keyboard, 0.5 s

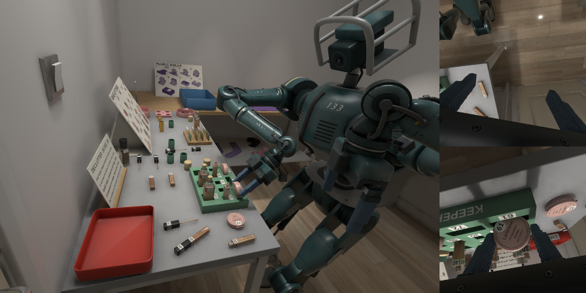R 115 444 622, -68 70 -21, 30 -1 -96, 56. L 268 268 349, 0 100 0, -5 0 -100, 110. Base. Camera 1305, 5 43 90, 99 -11 0

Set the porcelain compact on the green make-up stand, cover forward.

R> d3 f10 w1 k1 j4 x10
